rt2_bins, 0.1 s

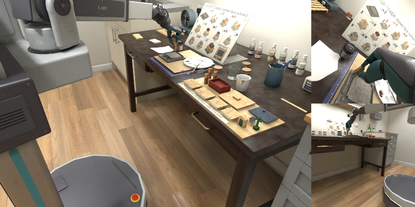R 788 186 843, 6 -1 -100, 96 -28 6, 0, tips 15 40 121, 16 65 123, 7 32 70, -8 28 64, -17 31 56. Base. Camera -150 -777 1267, 53 65 -54, 77 -64 -2

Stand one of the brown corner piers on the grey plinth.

0 128 128 126 128 128 128 255 128 128 128 128 128 128 128 128 128 128 128 128 128 128 128 128 128 128
